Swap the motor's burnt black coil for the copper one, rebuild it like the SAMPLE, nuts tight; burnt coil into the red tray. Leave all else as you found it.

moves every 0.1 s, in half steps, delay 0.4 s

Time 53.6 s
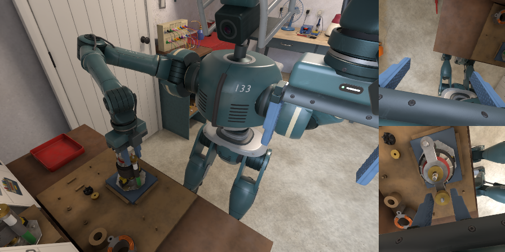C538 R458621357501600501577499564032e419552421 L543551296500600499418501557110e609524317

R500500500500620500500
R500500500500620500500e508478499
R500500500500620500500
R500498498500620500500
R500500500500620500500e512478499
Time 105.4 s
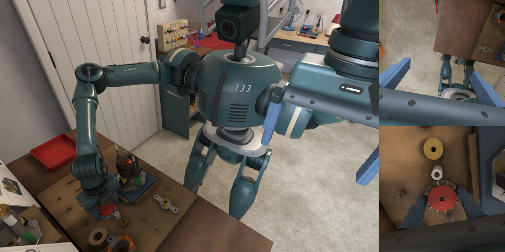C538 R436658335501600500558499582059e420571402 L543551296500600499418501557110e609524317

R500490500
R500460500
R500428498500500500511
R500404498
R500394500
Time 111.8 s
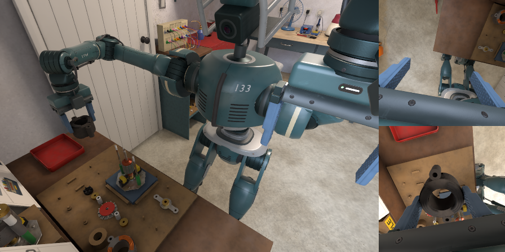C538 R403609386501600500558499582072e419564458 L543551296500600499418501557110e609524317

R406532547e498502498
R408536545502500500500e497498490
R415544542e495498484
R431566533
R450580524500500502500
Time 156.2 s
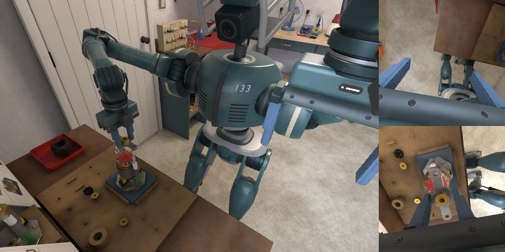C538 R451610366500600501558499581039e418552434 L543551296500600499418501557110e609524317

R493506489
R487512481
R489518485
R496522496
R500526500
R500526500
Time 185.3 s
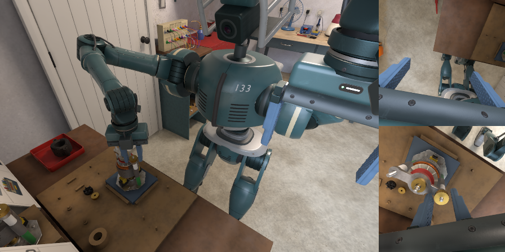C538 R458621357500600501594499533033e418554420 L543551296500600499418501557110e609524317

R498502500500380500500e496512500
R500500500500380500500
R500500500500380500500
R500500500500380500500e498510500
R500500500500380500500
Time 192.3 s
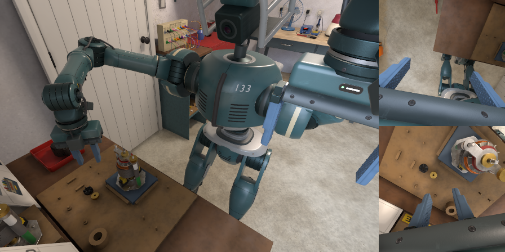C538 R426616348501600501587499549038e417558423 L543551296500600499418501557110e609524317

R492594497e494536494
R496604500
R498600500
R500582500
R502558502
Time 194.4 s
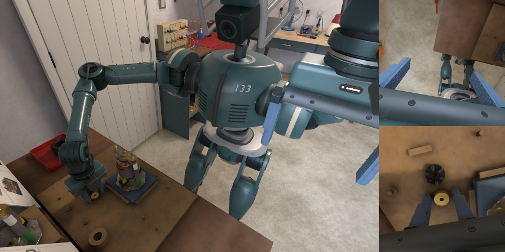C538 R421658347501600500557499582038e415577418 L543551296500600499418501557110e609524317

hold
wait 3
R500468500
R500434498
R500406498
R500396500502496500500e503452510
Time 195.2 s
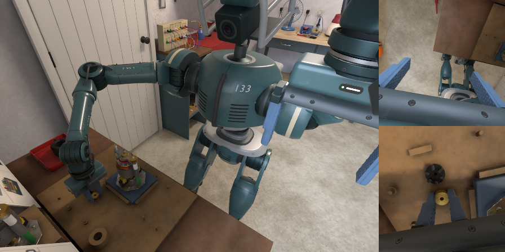C538 R421658347500600500558500582023e415576418 L543551296500600499418501557110e609524317

R498390500502474500500
R500388502502448500500
R507392511500424500500
R517402519500406500500
R528428528500396498500
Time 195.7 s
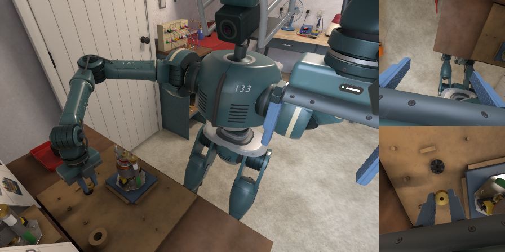C538 R421637347500600500555500584023e415566421 L543551296500600499418501557110e609524317

R533454537502392498500e500486530
R537474543502392500500e499490534
R541484547500392500500
R546492552500392500500
R550494556500396500500
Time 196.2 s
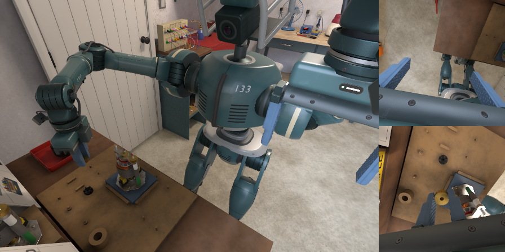C538 R426612353501600500468500595023e416560428 L543551296500600499418501557110e609524317

R544496550500414498500
R533498537502438498500
R517500519502466500500
hold
hold
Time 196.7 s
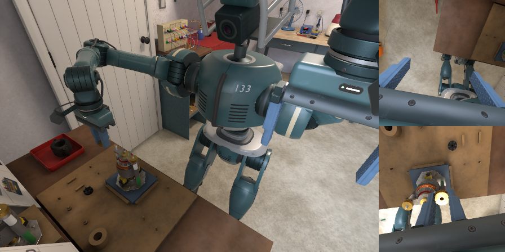C538 R437609366500600500406500535023e415562439 L543551296500600499418501557110e609524317

hold
hold
R502522500e500500504
R502540500
R500542500
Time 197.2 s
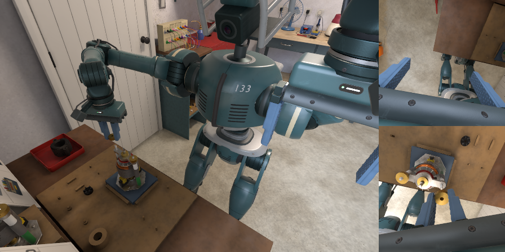C538 R440609369501600500401500514023e415563440 L543551296500600499418501557110e609524317

R500536500
R500528500
R500522502
R500512500
R500504500
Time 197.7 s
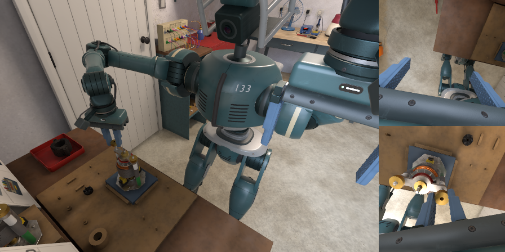C538 R441618369501600501401501515023e415565440 L543551296500600499418501557110e609524317

hold
hold
R500500500500548500500
R500500500500596500500
R500500500500616500500e502490498
R500500500500618500500
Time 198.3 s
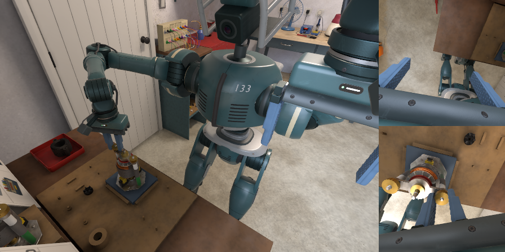C538 R441620370501600500401501515023e415566440 L543551296500600499418501557110e609524317

R500500500498618500500
R500500500498618500500
R500500500498618500500e502492500
R500500500498616500500
R500500498498616500500
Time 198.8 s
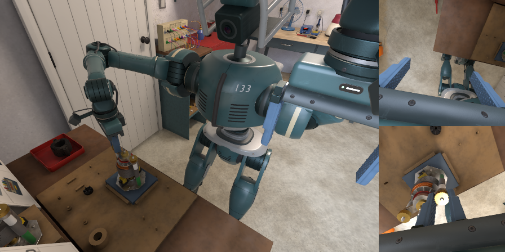C538 R441620370500600500469500595023e415565441 L543551296500600499418501557110e609524317

R500500498498618500500e502492500
R500500498498618500500
R500500498498618500500
R500500500498618500500
R500500498498618500500e502490504
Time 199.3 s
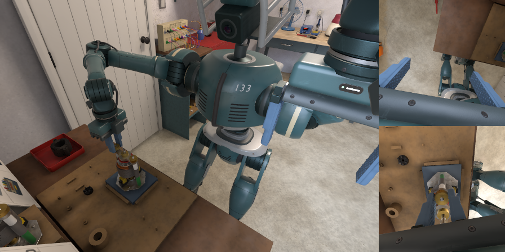C538 R441620370500600501570499571023e415563440 L543551296500600499418501557110e609524317

R500500498498618500500
R500500498498618500500
R500500498498618500500
R500500498498618500500e502492502
R500500498498618500500
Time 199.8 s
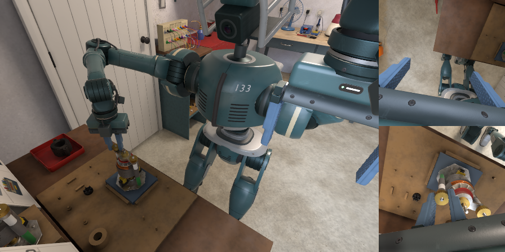C538 R441620370501600501595500470023e415562441 L543551296500600499418501557110e609524317

R500498498498618500500
R500498498498618500500e504488500
R500498498498618500500
R500498498498618500500
R500498498500602500510
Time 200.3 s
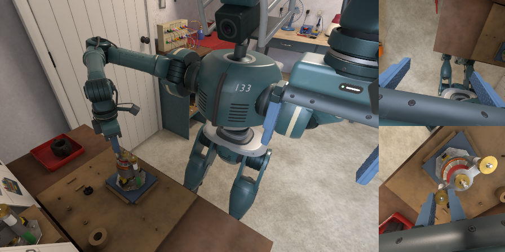C538 R441620370501600501528500404023e416561441 L543551296500600499418501557110e609524317

R500498500500520500500
R500500500500432500500e500500502
R500502502500388500500
R500500500500380500500
R500500500500380500500
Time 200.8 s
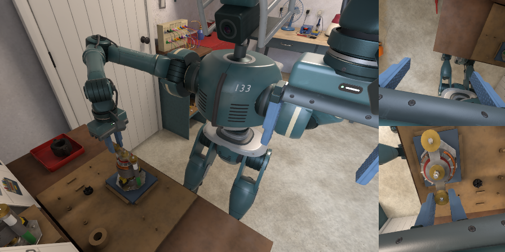C538 R441620369501600501450501413033e416559440 L543551296500600499418501557110e609524317

R500500500500380500500e498506502
R500500500500380500500
R500500500500380500500
R500500500500380500500e500502500
R500500500498380500500
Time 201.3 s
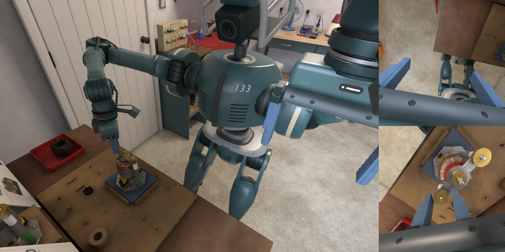C538 R441620370501600501562500422033e415561441 L543551296500600499418501557110e609524317

R500500500498380500500
R500500500500380502500
R500500500500380502500e500502498
R500500500500380500500
R500500500500380500500
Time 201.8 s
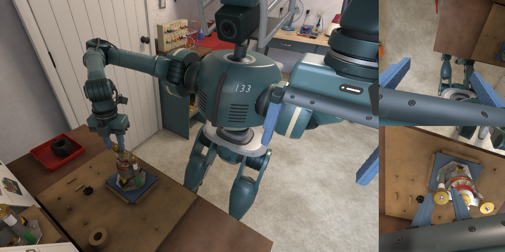C538 R441620370501600500598499521033e415563441 L543551296500600499418501557110e609524317

R500500500500380500500e498506502
R500500500500380500500
R500500500500380500500
R500500500500380502500e500502498
R500500500500380502500
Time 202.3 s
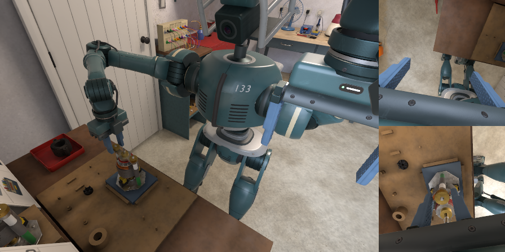C538 R441620369501600500523500597033e415564441 L543551296500600499418501558110e609524317

R500500500500380500500
R500500502502380500500e500500498
R500500500500380502500
R500500500500388500480
R500500500500430500500
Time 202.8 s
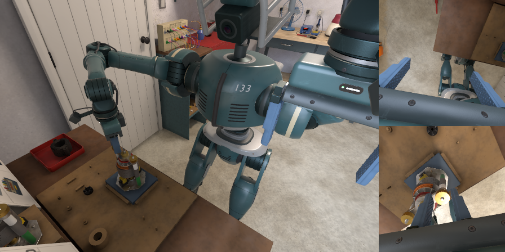C538 R441620370501600500423501564033e415566441 L543551296500600499418501557110e609524317

R500500500500474500500
hold
hold
hold
R500500500500546500500
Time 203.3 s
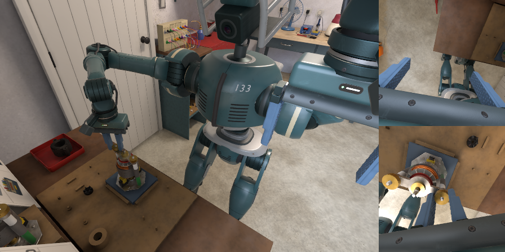C538 R441620370501600500400501504023e414566441 L543551296500600499418501557110e609524317

R500500500500592500500e502490500
R500500500500610500500
R500500500500610500500
R500500500500612500500
R500500500500612500500
R500500500500610500500e502490498
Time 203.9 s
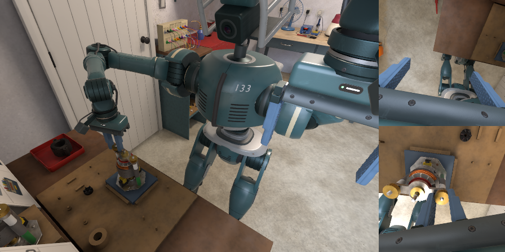C538 R441620370501600500411501546023e415565441 L543551296500600499418501557110e609524317

R500500500500610500500
R500500500500612500500
R500500500500612498500
R500500500500612500500e502490498
R500500500500612500500
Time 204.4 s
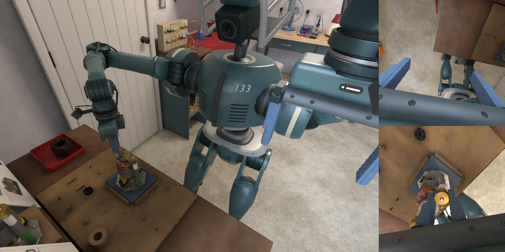C538 R441620370500600500503500600023e415564441 L543551296500600499418501557110e609524317

R500500500500610500500
R500500500500610500500
R500500500500610500500e502490500
R500500500498612500500
R500500500500612500500
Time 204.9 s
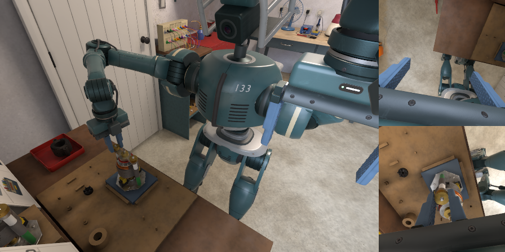C538 R441620370501600501588499548023e415563441 L543551296500600499418501557110e609524317

R500500500500610500500
R500500500500610500500e502492500
R500500500500612500500
R500500500500612500500
R502500500500610500500e502490498
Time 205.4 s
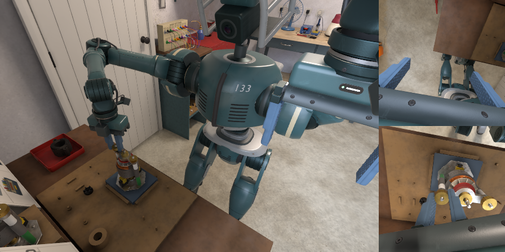C538 R441620370500600500586500449023e415562441 L543551296500600499418501557110e609524317

R502500500500610500500
R502500498500612500500
R502500498498612500500
R502500498498596500510e502492502
R502500498500516500509
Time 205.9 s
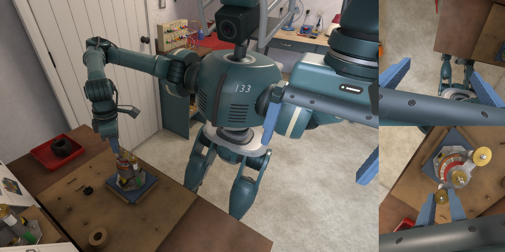C538 R440620370500600501511501401023e416560441 L543551296500600499418501557110e609524317

R500500500500430500500
R498500500500388500500
R500500500500380500500e498506504
R500500500500380500500
R500500500500380500500
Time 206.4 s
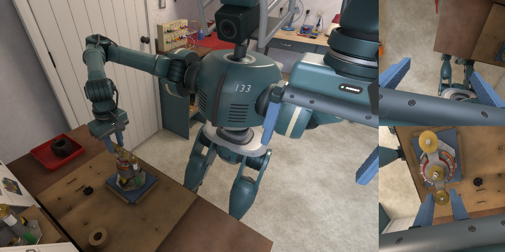C538 R441620369500600501466501406032e416559440 L543551296500600499418501557110e609524317

R500500500500380500500e500502500
R500500500500380500500
R500500500500380500500
R498500500500380500500
R498500500500380500500e500502500
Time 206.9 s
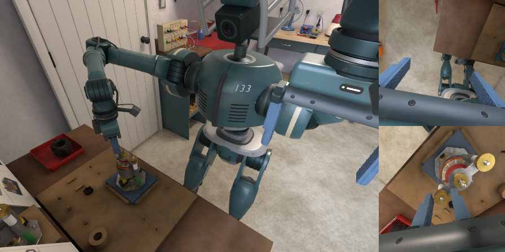C538 R441620370500600500569500428032e415561440 L543551296500600499418501557110e609524317

R500500500500380500500
R502500500500380500500
R500500500500380500500
R500500500500380500500e498506502
R500500500500380500500
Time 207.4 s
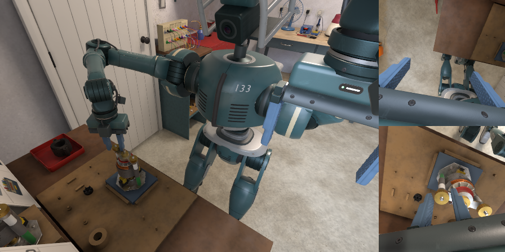C538 R440620370501600501598499520032e415562441 L543551296500600499418501557110e609524317

R500500500500380500500e500500500
R500500500500380500500
R500500500500380500500
R500500500500380500500
R500500500500380500500e500502500
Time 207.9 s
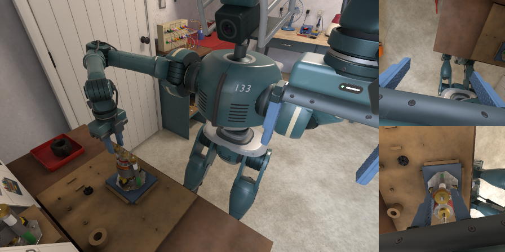C538 R441620370501600500514499599032e415564440 L543551296500600499418501557110e609524317

R500500500500380500500
R500500500500380500500
R498500500500388500481
R498500500500430502500e500498500
R500500500500474502500
